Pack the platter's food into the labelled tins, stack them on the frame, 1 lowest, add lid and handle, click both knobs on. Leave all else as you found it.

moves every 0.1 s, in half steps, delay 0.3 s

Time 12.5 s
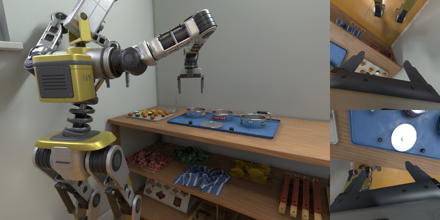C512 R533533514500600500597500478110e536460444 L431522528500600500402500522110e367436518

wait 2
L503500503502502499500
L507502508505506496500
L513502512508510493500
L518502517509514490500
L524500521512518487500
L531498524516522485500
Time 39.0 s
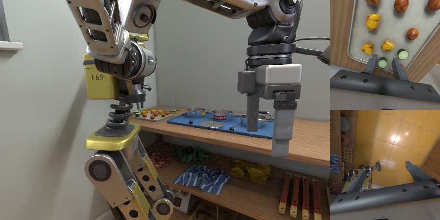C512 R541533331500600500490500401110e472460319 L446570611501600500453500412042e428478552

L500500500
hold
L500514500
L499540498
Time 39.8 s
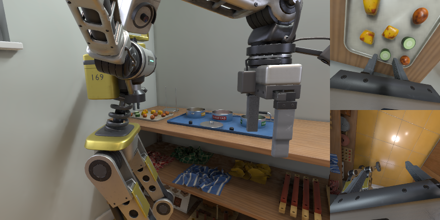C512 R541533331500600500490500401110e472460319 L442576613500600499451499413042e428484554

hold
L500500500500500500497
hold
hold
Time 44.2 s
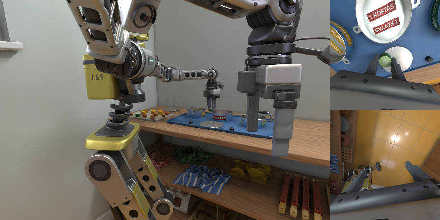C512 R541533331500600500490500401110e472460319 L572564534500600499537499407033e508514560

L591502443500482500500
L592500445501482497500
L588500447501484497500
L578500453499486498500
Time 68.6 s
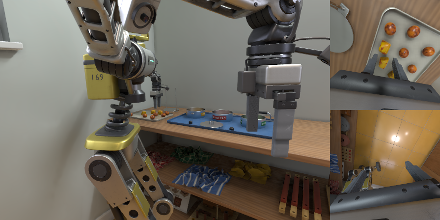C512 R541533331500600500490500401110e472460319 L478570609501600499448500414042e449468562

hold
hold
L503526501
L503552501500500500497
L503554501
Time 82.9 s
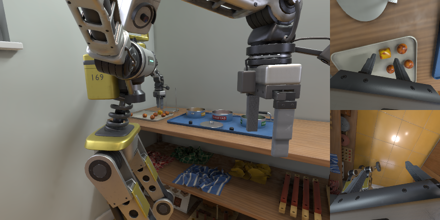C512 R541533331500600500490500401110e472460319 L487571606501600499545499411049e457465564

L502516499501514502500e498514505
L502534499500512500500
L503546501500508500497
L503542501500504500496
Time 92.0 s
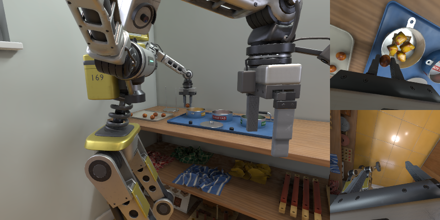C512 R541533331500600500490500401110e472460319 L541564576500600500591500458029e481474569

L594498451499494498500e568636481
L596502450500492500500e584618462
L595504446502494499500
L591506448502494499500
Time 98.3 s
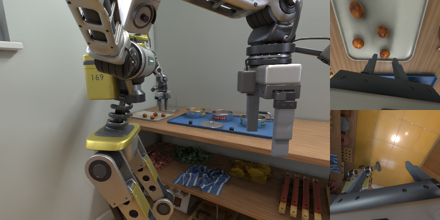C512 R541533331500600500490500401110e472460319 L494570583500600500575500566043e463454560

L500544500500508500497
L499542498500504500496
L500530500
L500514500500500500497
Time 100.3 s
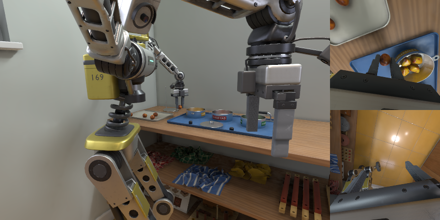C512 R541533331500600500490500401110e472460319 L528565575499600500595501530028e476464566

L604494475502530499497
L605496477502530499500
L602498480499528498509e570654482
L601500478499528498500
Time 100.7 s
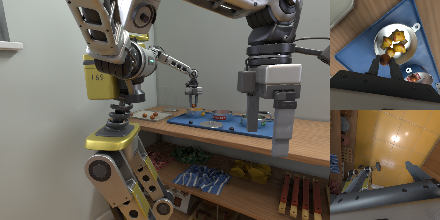C512 R541533331500600500490500401110e472460319 L551563569500600500600500508028e486484571

L605502472502528499497
L603506471502528499509
L590506476502526499500
L569504483502520499500
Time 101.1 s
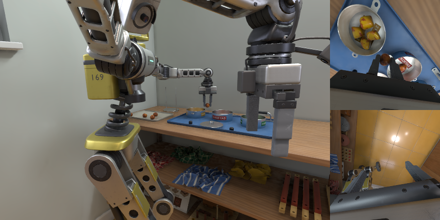C512 R541533331500600500490500401110e472460319 L573563565500600499599500486027e504512563

L539502490501512497500
hold
hold
hold
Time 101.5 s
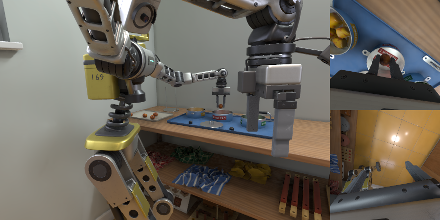C512 R541533331500600500490500401110e472460319 L591564560499600499595501469027e520515553

hold
hold
L501522502
L501548502
L500560500
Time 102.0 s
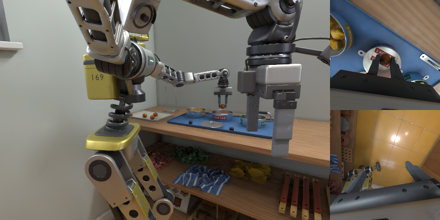C512 R541533331500600500490500401110e472460319 L591564560500600500595500469028e520515553

L498556501
L500544500
L500530500
L500514500
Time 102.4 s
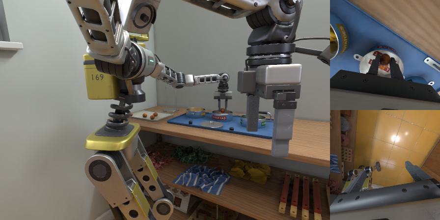C512 R541533331500600500490500401110e472460319 L591574560500600500595500469028e520519551

hold
L500502500
hold
L500502500500500500510
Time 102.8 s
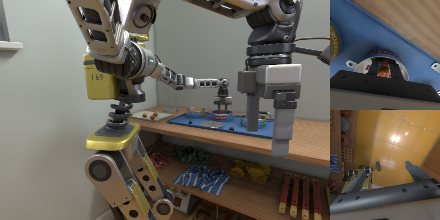C512 R541533331500600500490500401110e472460319 L591579560500600500595500469028e520520550

L500500500500500500509
L500494500
L500470500
L498446501
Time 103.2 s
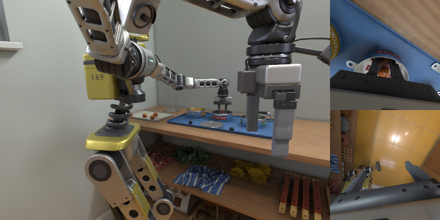C512 R541533331500600500490500401110e472460319 L591580560500600500595500469038e520520550

L486426503
L469420508498502501500
L438448517
L410482522496502502500
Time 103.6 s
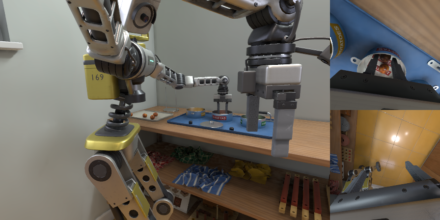C512 R541533331500600500490500401110e472460319 L591571560500600500595500469037e518517554

L398500524494502502500
L396504525494502502503
L398506524494504502500
L399506522495504504500
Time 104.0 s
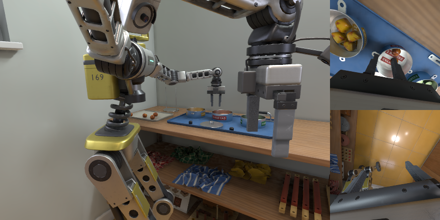C512 R541533331500600500490500401110e472460319 L575562564500600498594500467037e500509566

L397506523497504503500
L397506527496502502500
L395506530494500502500
L397506529494502502500
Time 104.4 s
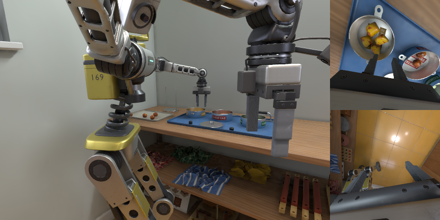C512 R541533331500600500490500401110e472460319 L552563569498600496593501464040e485479570

L399508528496504502500
L400508530496502502500
L398510531496502502500e454478488
L398510531496504502503e452486489
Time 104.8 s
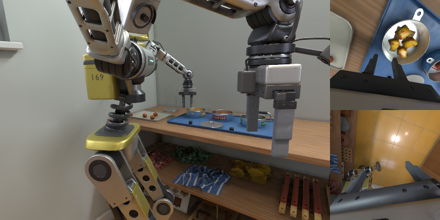C512 R541533331500600500490500401110e472460319 L532565575497600493593500463040e479465567

L398510531497504503500e459490491
L399510533497502503500
L401512532496502502500
L403512531496504502500
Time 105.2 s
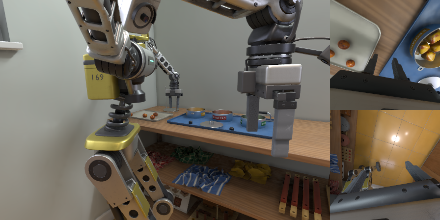C512 R541533331500600500490500401110e472460319 L507567582496599490592499461043e466458563

L414510528497504503500
L434508523497502503500
L464504512
hold
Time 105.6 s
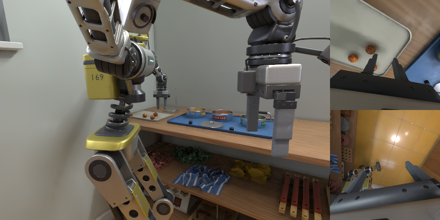C512 R541533331500600500490500401110e472460319 L485569589495599487591499459043e458459562

hold
hold
L500526500
L502550499500500500497
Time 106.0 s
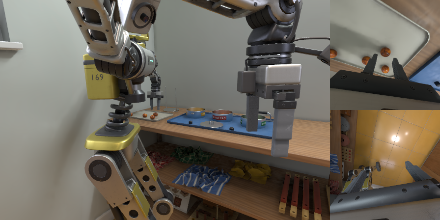C512 R541533331500600500490500401110e472460319 L479570591494599486591500459043e457460562

L503550501
L501536502500500500497
L500520500
L500506500502500499497
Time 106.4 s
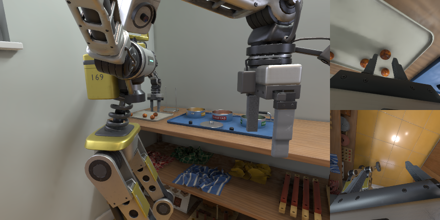C512 R541533331500600500490500401110e472460319 L479577591494599486591500459040e459465565

hold
L500500500500500500497
hold
hold
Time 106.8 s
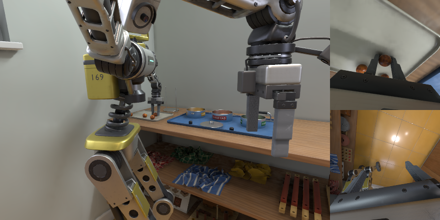C512 R541533331500600500490500401110e472460319 L479581591494599486591500459034e460466565

L504470498e485482489
L514444497500498500500
L544442491503494501500
L578456484503490501497
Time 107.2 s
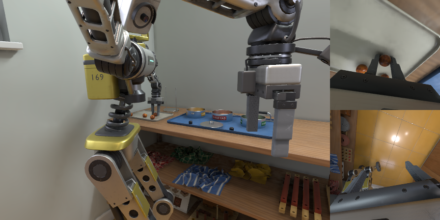C512 R541533331500600500490500401110e472460319 L479580591494599486591500459032e459465565

L598470480503488501496
L604482479504488498509
L604486479504488498497e539508510
L604486479504488498500e537514511
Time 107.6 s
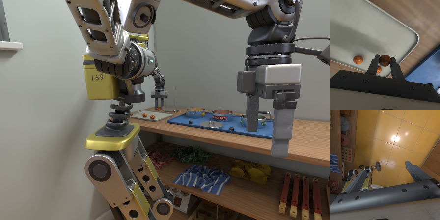C512 R541533331500600500490500401110e472460319 L491569589494599488593501464030e464458563

L606486479504486498500e541518511
L606486479504486498496e544524512
L605486481504486498509e542530513
L604486479504488498497e540538514
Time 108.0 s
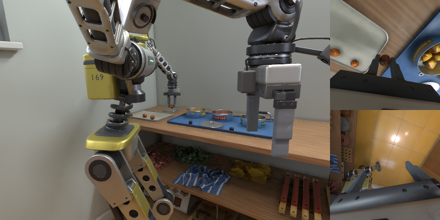C512 R541533331500600500490500401110e472460319 L515565584496599490596502473029e473461565

L604486475504488498509e541552516
L605488470504488498500
L597492467504488498500
L587494465504488498500
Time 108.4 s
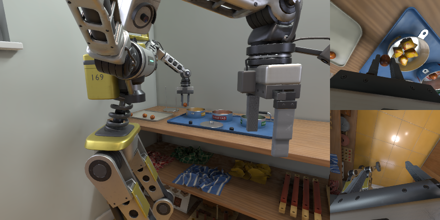C512 R541533331500600500490500401110e472460319 L538562579496600493598502482027e482470568

L583496460504488498500e538658498
L583498453503486497500e557652477
L592498439505488496500
L586504430506488498500
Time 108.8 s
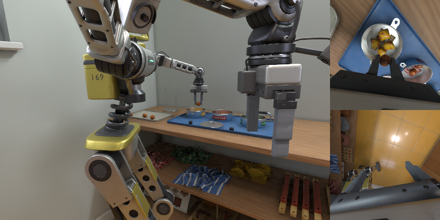C512 R541533331500600500490500401110e472460319 L558561572497600495600503492028e490496570

L579506423506488498500
L571510419504488498500
L560514424504490498500
L546514434504492498500
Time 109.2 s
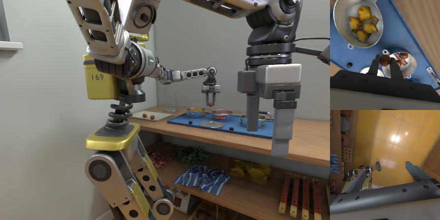C512 R541533331500600500490500401110e472460319 L576561558499600497600501502028e507516560

L531508453501496497500
L513504479
hold
hold
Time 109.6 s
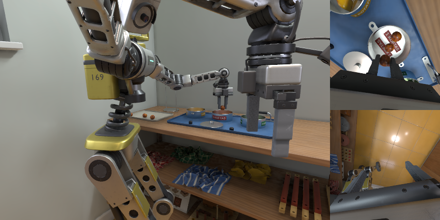C512 R541533331500600500490500401110e472460319 L588564543499600500600500509028e519521551

hold
hold
hold
L498500501
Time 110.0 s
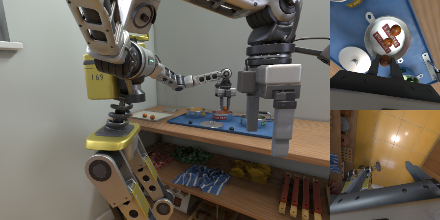C512 R541533331500600500490500401110e472460319 L589564541500600500600500509028e519521551

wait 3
L500524500
L500546500
L500558500
L500556500
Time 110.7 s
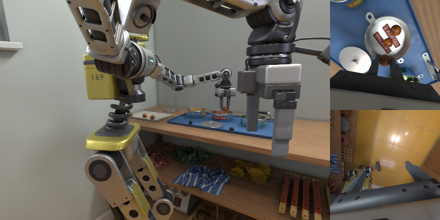C512 R541533331500600500490500401110e472460319 L589565542500600500600500509028e518522551

L499544498
L500530500
L500516500
hold
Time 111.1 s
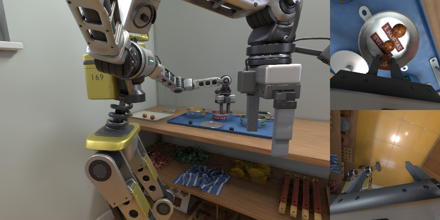C512 R541533331500600500490500401110e472460319 L589577541500600500600500509028e517525549

hold
L500498500500500500510
L500492500500500500509
L500470500
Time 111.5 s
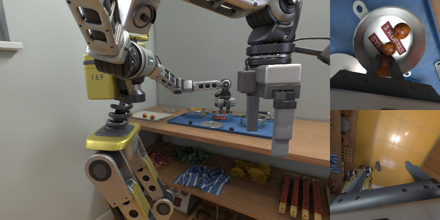C512 R541533331500600500490500401110e472460319 L589580542500600500600500509028e517526549

L496448502
L477432507499506503500
L451428513498516505500
L426446519497524508500
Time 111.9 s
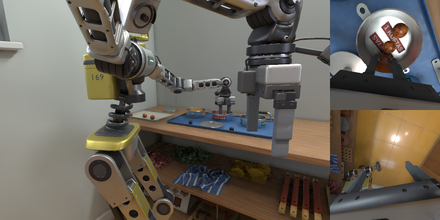C512 R541533331500600500490500401110e472460319 L589573542500600500600500509037e517524550

L406470523493530509500
L397482529493532509500
L397486529493532509500
L404486524493530509500
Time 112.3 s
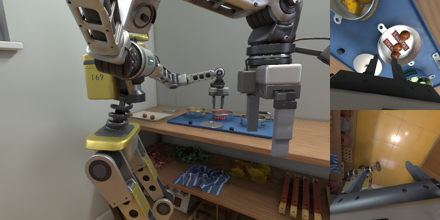C512 R541533331500600500490500401110e472460319 L573562545495600498600505493037e506516561

L413486520493528509500
L413488520490528508503e451342511
L406488523490530508500
L397490529490530508500
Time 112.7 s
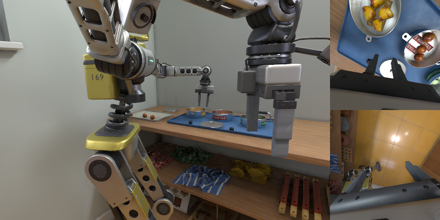C512 R541533331500600500490500401110e472460319 L552558551488599495595510470037e489495570

L395496530489532509500
L397502529488532507500
L397506527488532507500
L397510527488532507500
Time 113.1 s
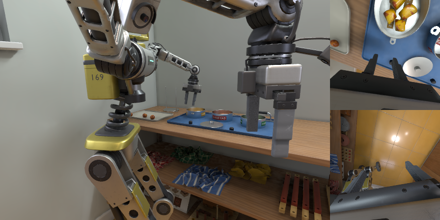C512 R541533331500600500490500401110e472460319 L530557557480598492584512447040e480466567

L399514528488532507500
L399520528488532507500
L398526526488530507500
L400530526487530505503
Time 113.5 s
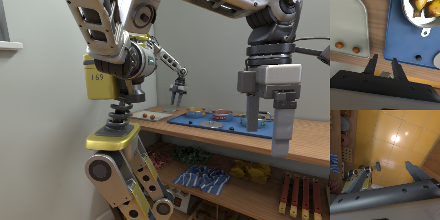C512 R541533331500600500490500401110e472460319 L508559563474596488568510428040e470456563

L403532527485530506500
L412532523487528505500e484512504
L428530519489522505500e487514505
L453520513493514503500
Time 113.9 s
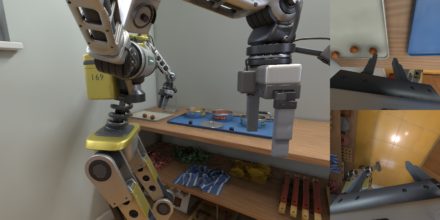C512 R541533331500600500490500401110e472460319 L485565568466593485550504413043e466455561

L481508506
L496500502500502500500
hold
L500500500
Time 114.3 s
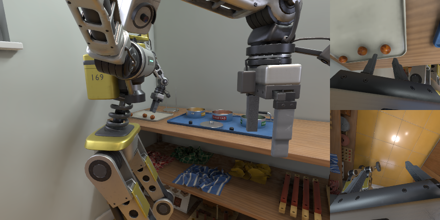C512 R541533331500600500490500401110e472460319 L474570571463591483540500408043e464457562

L500514500
L500538500
L500548500500500500497
L500544500
L498528501500500500497
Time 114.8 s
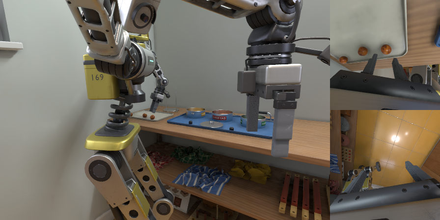C512 R541533331500600500490500401110e472460319 L474571571463591484539500408043e464458562

L501512502
L500502500500500500497
hold
L500498500502500499497
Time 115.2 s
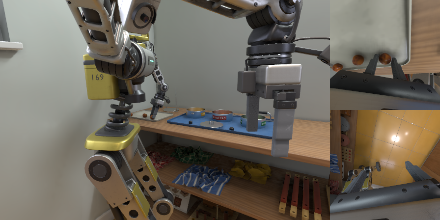C512 R541533331500600500490500401110e472460319 L474580571463591483539499408037e468464566

hold
L500500500
L502486499
L504460498
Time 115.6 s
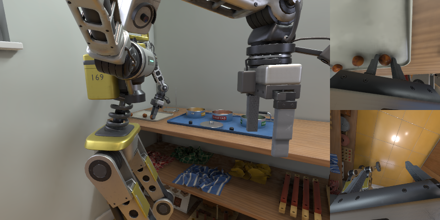C512 R541533331500600500490500401110e472460319 L474580571463591484539500408033e468464566

L524448497499504498500
L559452491498510494497
L585466487498514490496e495498498
L596480487499516487509
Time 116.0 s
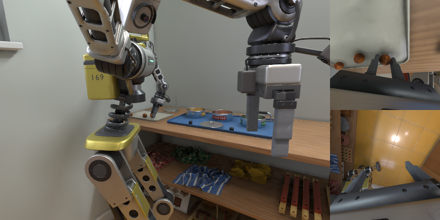C512 R541533331500600500490500401110e472460319 L475574571463592484539500408032e466459564

L601488487498516486497
L602490486499516487500
L602490484499516487500
L602492484499516487496
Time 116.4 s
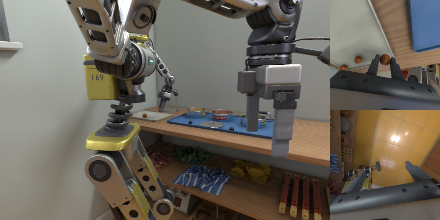C512 R541533331500600500490500401110e472460319 L494568568469594487528496404030e467461564

L602492486499518487509
L602492486499518487497
L602494484501516487496
L602496484502516488509
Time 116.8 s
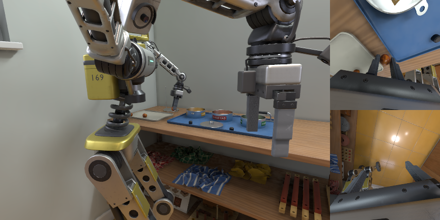C512 R541533331500600500490500401110e472460319 L517566565476597490515494401028e474469568

L602496484502518488497
L602498486501518487500
L602498486504518488509
L602498486504518488500e563584485
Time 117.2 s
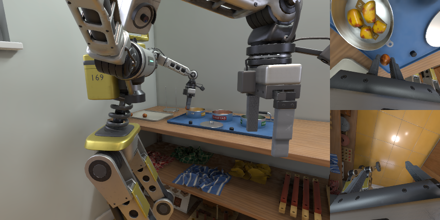C512 R541533331500600500490500401110e472460319 L540564562484598493502493400027e484484571

L602500486504518488500
L604502484504518488500
L594504486504516490500
L577502488505514491500
